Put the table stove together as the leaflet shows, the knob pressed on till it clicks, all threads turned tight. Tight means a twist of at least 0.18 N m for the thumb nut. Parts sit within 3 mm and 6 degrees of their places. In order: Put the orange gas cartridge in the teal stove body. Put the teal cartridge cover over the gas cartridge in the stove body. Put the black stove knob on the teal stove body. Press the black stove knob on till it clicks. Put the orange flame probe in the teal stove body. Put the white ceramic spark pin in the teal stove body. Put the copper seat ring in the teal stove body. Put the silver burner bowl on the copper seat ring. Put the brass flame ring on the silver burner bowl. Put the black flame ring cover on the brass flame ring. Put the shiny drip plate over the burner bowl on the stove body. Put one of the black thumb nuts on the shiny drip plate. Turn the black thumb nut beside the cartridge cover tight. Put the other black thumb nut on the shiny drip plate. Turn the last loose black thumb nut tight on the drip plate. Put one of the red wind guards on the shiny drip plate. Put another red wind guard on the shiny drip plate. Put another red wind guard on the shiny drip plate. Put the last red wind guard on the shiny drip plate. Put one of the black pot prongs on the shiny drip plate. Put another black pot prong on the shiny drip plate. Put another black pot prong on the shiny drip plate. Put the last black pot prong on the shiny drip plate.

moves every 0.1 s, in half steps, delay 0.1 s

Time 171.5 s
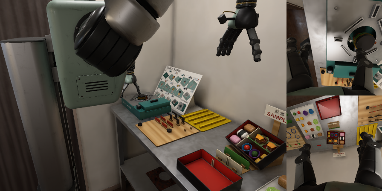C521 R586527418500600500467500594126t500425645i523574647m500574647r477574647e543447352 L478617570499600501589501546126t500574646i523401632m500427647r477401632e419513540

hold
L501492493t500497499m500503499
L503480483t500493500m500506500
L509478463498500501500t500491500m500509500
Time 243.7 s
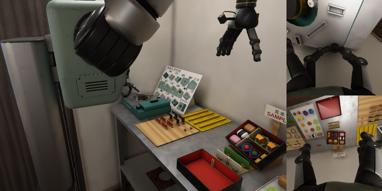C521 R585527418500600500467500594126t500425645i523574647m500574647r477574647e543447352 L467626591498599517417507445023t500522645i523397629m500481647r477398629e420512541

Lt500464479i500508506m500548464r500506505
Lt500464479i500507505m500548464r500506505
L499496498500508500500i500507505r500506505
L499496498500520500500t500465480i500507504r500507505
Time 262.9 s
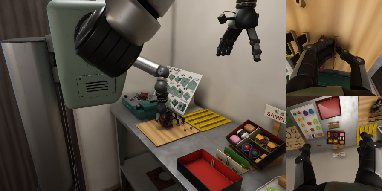C521 R586527418500600500467500594126t500425645i523574647m500574647r477574647e543447352 L531639497510599504412510455006t500513645i523490647m500490647r477490647e469540535

Lt500496500i500505500m500505500r500505500
Lt500496500i500505500m500505500r500505500
Lt500501500i500501500m500501500r500501500
Lt500495497i500502498m500503498r500503498
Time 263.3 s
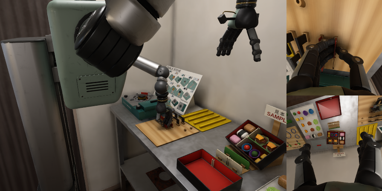C521 R586527418500600500467500594126t500425645i523574647m500574647r477574647e543447353 L531639497510599504412510454000t500511645i523493647m500493647r477493647e469540535

Lt500488494i500505497m500505497r500505497
Lt500484492i500507496m500507496r500507496
hold
Lt500487494i500507497m500507497
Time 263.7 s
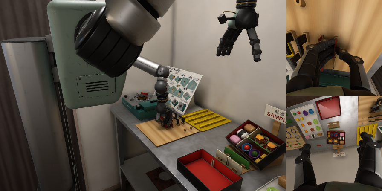C521 R586527418500600500467500594126t500425645i523574647m500574647r477574647e543447353 L531639497510599504412510454000t500510644i523494646m500494646r477494646e469540535

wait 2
L497474499t500487494
L494448505500502500500
L485436524500508500500
L473436547500512500500
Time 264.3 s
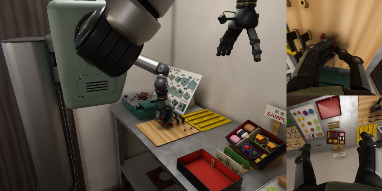C521 R586527418500600500467500594126t500425645i523574647m500574647r477574647e543447352 L530632499510599503411511456000t500510644i523494646m500494646r477494646e466536538

L460434571501518502500
L450432589501522502500
L446436595500524500500
L446442595500524500500
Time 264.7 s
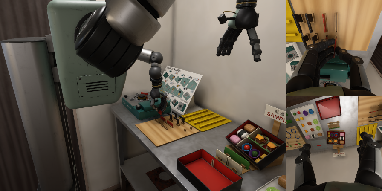C521 R585527418500600500467500594126t500425645i523574647m500574647r477574647e543447352 L522618515510599503406511469000t500510644i523494646m500494646r477494646e448524543

L444452598501526502500
L445466597501526502500
L446482599501526502500
L444496600500526500500
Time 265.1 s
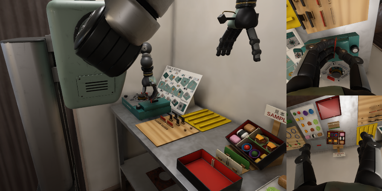C521 R585527418500600500467500594126t500425645i523574647m500574647r477574647e543447352 L510610537510599501401510488000t500510644i523494646m500494646r477494646e431516543

L442502603500526500500
L439504607503528501500
L437504612503530501500
L438504610502530499500
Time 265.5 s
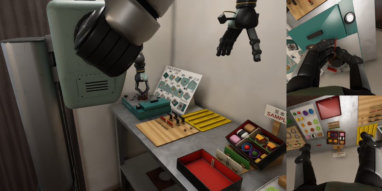C521 R585527418500600500467500594126t500425645i523574647m500574647r477574647e543447352 L497610561510600499401510508000t500510644i523494646m500494646r477494646e424513542

L443506601502526499500
L446510595502524499500
L460522571502520499500
L470532549503514501500
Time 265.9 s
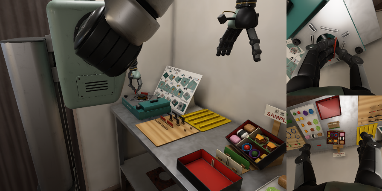C521 R585527418501600500467500594126t500425645i523574647m500574647r477574647e543447352 L486613583510599498404511527000t500510644i523494646m500494646r477494646e425514542

L485536524503508501500
L493532508
L497518499
L498504496
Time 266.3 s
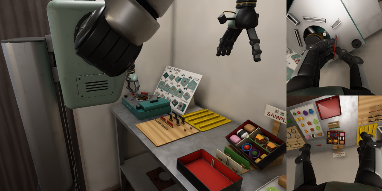C521 R586527418500600500467500594126t500425645i523574647m500574647r477574647e543447352 L483621588510599498406510532000t500510644i523494646m500494646r477494646e428517542

L498498496500500500500
hold
hold
hold
L498498496497502499500
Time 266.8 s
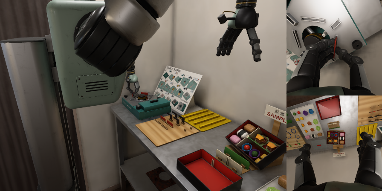C521 R585527418501600500467500594126t500425645i523574647m500574647r477574647e543447352 L483621588510599498406510532000t500510644i523494646m500494646r477494646e428517542

L498500496494502496500
L499502498
L498502496
L498504496
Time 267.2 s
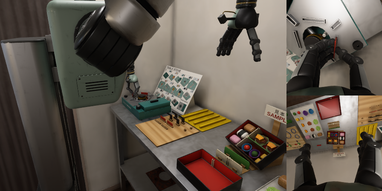C521 R586527418500600500467500594126t500425645i523574647m500574647r477574647e543447352 L483622588512599495406513532000t500510644i523494646m500494646r477494646e429518543

L498508496
L499510498
L499508498
L498504496
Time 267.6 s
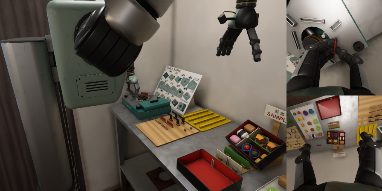C521 R586527418500600500467500594126t500425645i523574647m500574647r477574647e543447352 L483624588512599495406513532000t500510644i523494646m500494646r477494646e430519543

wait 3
Lt500492497i500504499m500505498r500504499
L499496498t500499500i500501500m500501500r500501500
Lt500501500i500499500m500499500r500499500
hold
